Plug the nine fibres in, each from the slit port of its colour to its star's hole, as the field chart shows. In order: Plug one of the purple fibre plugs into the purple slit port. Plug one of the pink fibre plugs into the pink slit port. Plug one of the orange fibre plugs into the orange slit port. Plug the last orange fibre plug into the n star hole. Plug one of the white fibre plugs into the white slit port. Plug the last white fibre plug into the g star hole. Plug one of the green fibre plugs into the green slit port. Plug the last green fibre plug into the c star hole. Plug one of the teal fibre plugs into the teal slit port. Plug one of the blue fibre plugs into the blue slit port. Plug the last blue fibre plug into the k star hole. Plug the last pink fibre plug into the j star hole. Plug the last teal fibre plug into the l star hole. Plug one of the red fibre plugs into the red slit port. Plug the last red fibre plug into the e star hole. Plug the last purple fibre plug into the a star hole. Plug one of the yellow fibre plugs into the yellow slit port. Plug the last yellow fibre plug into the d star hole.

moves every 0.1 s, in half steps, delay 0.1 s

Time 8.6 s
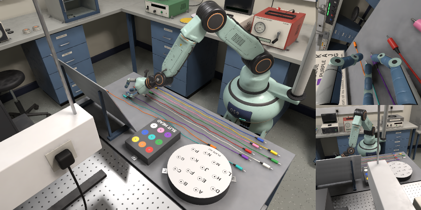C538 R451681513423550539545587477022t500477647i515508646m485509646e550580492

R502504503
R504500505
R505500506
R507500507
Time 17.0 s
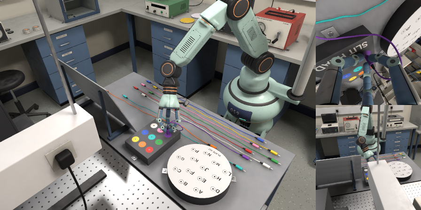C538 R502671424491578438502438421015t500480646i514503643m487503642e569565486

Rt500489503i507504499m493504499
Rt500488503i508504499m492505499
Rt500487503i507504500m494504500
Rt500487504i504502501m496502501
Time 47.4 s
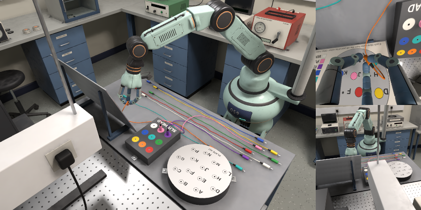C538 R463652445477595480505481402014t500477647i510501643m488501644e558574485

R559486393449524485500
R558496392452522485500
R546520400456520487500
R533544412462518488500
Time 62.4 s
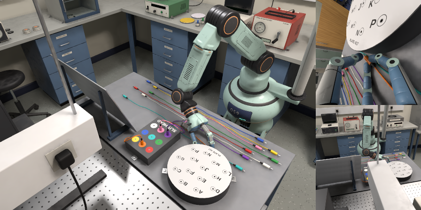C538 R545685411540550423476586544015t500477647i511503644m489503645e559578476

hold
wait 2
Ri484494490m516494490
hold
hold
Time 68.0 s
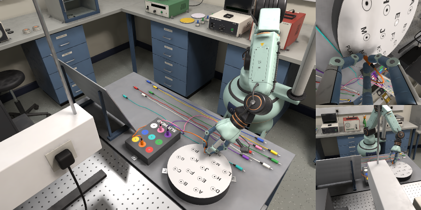C538 R539671396438578492422438498014t500477647i510502643m488501644e595564464

hold
hold
R500504500i507504499m493504499
hold
Ri507504499m493504499
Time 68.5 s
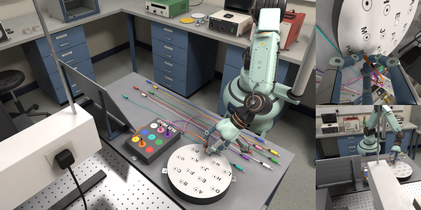C538 R540671396438578492421438498016t500478646i512503642m486503643e595564464

Ri507504499m493504499
Rt500498501i508505500m493504500
Rt500497501i506503501m496502501
Ri503502501
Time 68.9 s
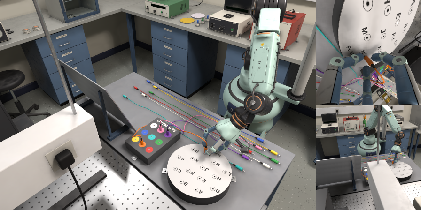C538 R540671396439579492421438498028t500479646i521508641m478507642e595564464

Rt500496501
Rt500495501
Rt500494502
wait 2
R496500501504500478500t500500501i501504504m501505503
R490498500510500456500
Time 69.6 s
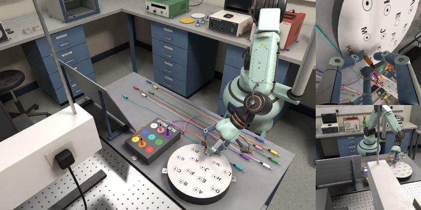C538 R540671397440580492420440497031t500478646i522509642m477508644e595564464

R484494499510500449500m502503502
R488494497508498450500i498500502m503500501
R495496496504498468500i497499501
Ri496498500
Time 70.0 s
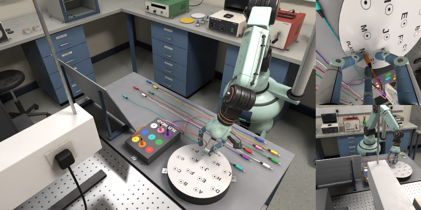C538 R538670397471596498404471494032t500478647i523513647m479512647e589566464

R500498500500500497500
hold
hold
R501502502t500506500i496498500m505497500
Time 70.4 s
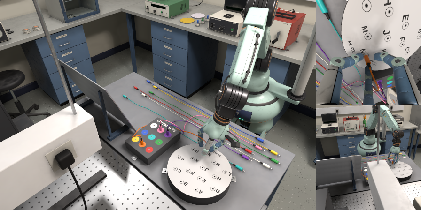C538 R538670396474597498404474494029t500478647i520511646m480512647e588566464

R501502502
Rt500506500i496498500
Rt500506500i496498500m505497500
Rt500506500i496498500m505497500
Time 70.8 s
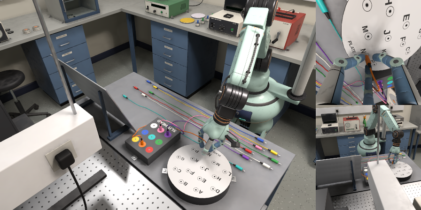C538 R538670397474597498404474494019t500484647i516509647m485509647e588566464

Rt500506500i496497500m505497500
Rt500500499i496497500m505497500
R498500501i496497500m501499500
Ri495498500m501499499
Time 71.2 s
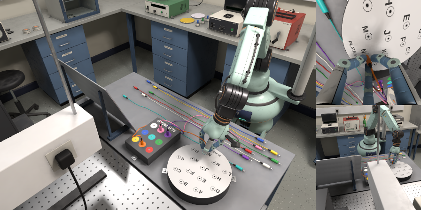C538 R538670397474597498404474494011t500486648i512507647m489507648e588566464

R500502500t500508497i494497497m508495496
R500506500t500518491i483491488m520489487
R500510500t500523488i477487482m526485481
R500514500i477486481m526485480
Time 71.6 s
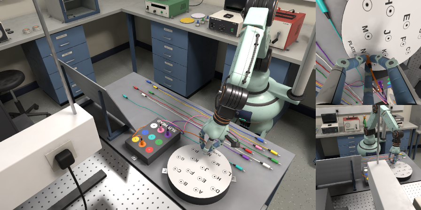C538 R538671397474596498404474494007t500488646i509506646m491506647e588566464

R497518500t500523486i474484479m528482477
R497520500t500525485i472482476m530480474
R497520500t500526483i471481474m531480472
R497516500
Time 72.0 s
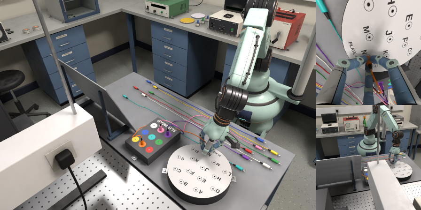C538 R538673397474597498404474494005t500489646i509506646m491506646e588567464

hold
R497508500
R497504500
R496504498
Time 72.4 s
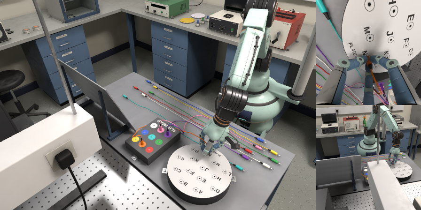C538 R538673397474597498404474494005t500490646i509506646m492506646e588567464

hold
R497504500
hold
Rt500509494i486490489m517489487
Rt500491497i507504499m493504499
hold
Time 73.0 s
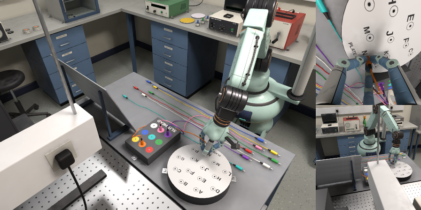C538 R538673397474597498404474494008t500487645i510506645m491506645e588567464

Rt500491497i506505499m493505499
Rt500490501i506505501m493505501
Rt500495503i502501502m498501502
Rt500499504i500499502m500499502
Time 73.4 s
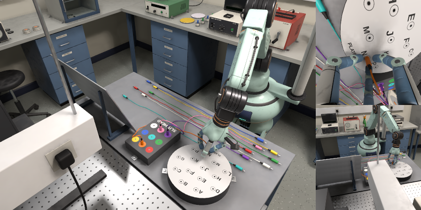C538 R538673397474596498404474494026t500477643i517511645m483511645e588567463

Rt500501505i498498501
Rt500503504m502498500
R497504500t500502504
Rt500499503
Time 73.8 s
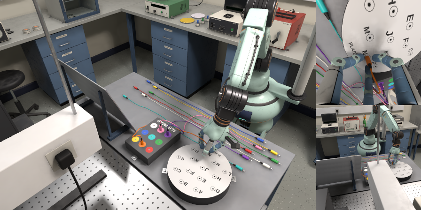C538 R538672397474597498404474493020t500482647i515509646m485509646e588567464

Rt500494502
Rt500490499
R497504500t500491497
R500484500t500491497
R504458502t500491497
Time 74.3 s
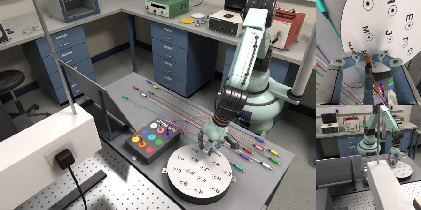C538 R538672397474597498404474494024t500476646i515509646m485509646e588566464

R501428512504494499500t500499500
R492416526511486495500t500503502i500499501
R476430549520474490500t500506503
R464454573529464489500
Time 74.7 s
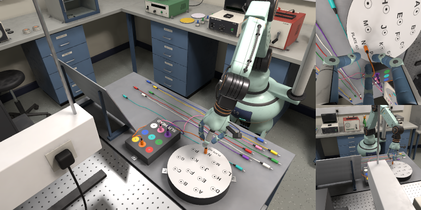C538 R537657401476597501404477485025t500474646i515509646m485509646e590562471

R457478583533460488500
R457496583535458487500t500501500
R459504579535458487500
R459508576535458487500
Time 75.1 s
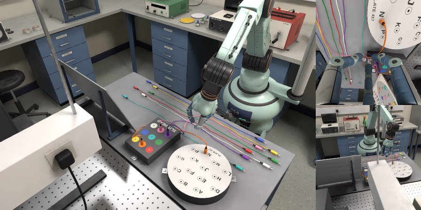C538 R529653419482597518412493453023t500477647i515508647m485509646e587562473

R461510575535460487500
R461512573533460488500
R460514571533458488500
R462514570535458487500
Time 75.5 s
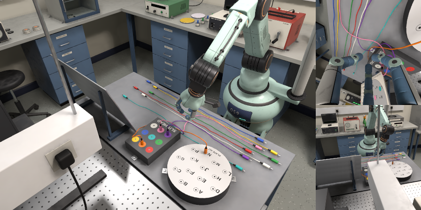C538 R520655435483592536431514430023t500477647i515508647m485509646e582564473

R462516570535458487500
R460516568533458488500
R460518568533458488500
R462520567533458488500
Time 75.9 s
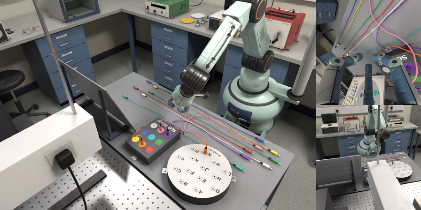C538 R511658451477583552458539418023t500477647i515508647m485509646e579566473

R462522567533458488500
R459522569533458488500
R457522570533458488500
R459522569532458489500
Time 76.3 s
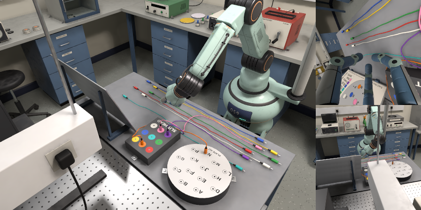C538 R502662466467571562488562422023t500477647i515508647m485509646e576567474

R458526572532456489500
R456528576533456488500
R453532576533458488500
R452536574532460489500
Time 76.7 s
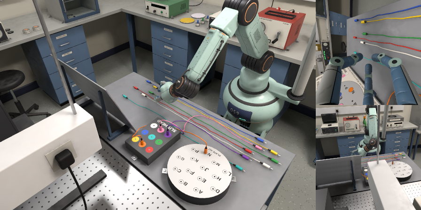C538 R493667482453559565516579441023t500477647i515508647m485509646e571568476

R458538565526464491500
R466540552521470492500
R474538536512482496500
R481532521504494499500
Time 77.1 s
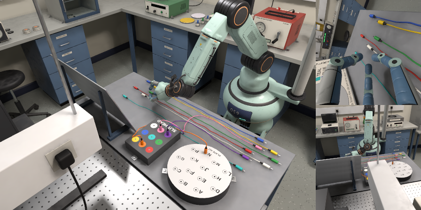C538 R484675495441551563534586462023t500477647i515508647m485509646e564573478

R490518510
R497506502
hold
hold
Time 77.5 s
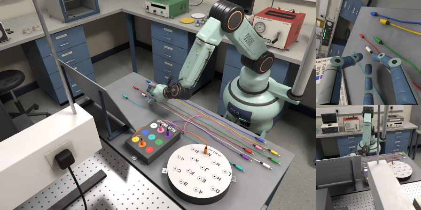C538 R482678497441550563534587463023t500477647i515508647m485509646e562574478

R491502514500498500500
R478502528500496500500
R474504536500494500500
R474506536
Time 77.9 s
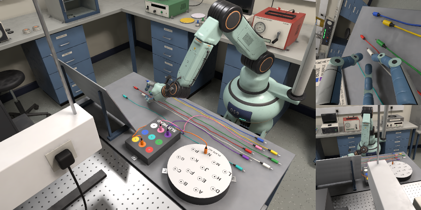C538 R478678502439550561535586464023t500477647i515508647m485509646e560574480

R478510531500496500500
R482512523
R489514513
R495516506
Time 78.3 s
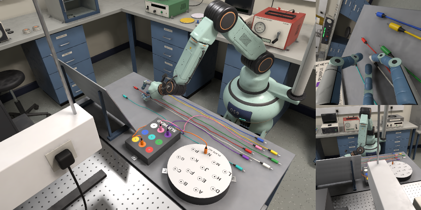C538 R474681507438550560536586465023t500477647i515508647m485509646e557576482

R496510501
R495504496
R493500490
R488500487
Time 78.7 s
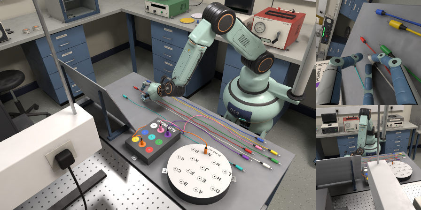C538 R473682506438550560536587465023t500477647i515508647m485509646e556578482

R484500485
R487504485
R490506490i499502499
R495508496i498503499
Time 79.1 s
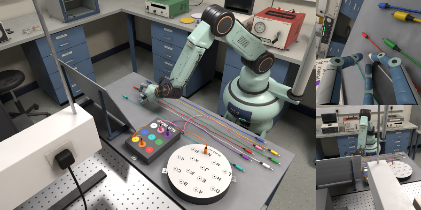C538 R470683503438550560536587465022t500477647i516507646m485509646e555580481

R499510498i497505499
R499510498i499503500
R499508498i500502501
Ri501503502m499502501
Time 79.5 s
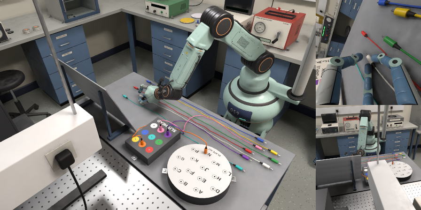C538 R470684503438550560536587465021t500477647i514507646m486507646e554581480

Ri501504503m499504502
Ri501506503m498507503
Ri491499500m510499499
Ri483494491m516494491
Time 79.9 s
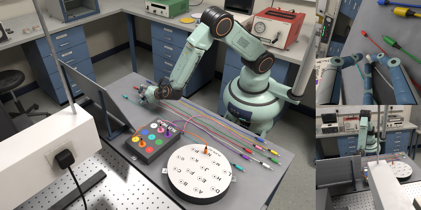C538 R470684503438550560536587465020t500477647i514507647m486507647e554581480

Ri484494491
Ri487497492m512497492
Ri489500495m511501495
Ri489501495
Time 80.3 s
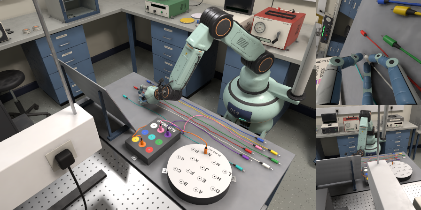C538 R470685503438550560536586465015t500477647i511503645m489503644e554581480

hold
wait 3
Ri484494490m516494490
hold
hold
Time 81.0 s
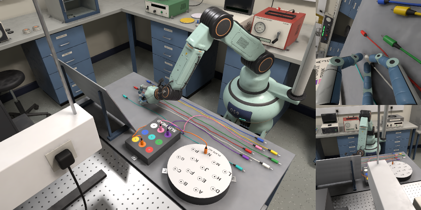C538 R470685503438550560536586465014t500477647i512502644m490501643e554581480

Ri484497492m515498492
Ri484498493m514499493
hold
hold
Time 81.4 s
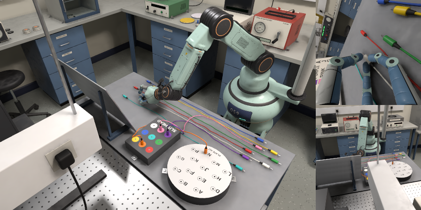C538 R470685503438550560536587465014t500477647i512501645m490500643e554581480

hold
hold
R505486496
R509468491497500500500
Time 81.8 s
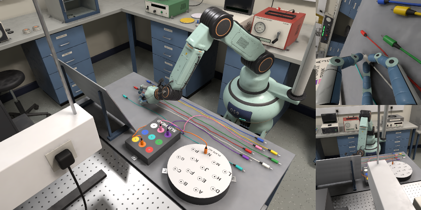C538 R470684503438550560536587465014t500477647i512501645m490500643e555580480

R514450485489504495500
R516438478477510489500
R517436465465512483500
R516436451458514479500
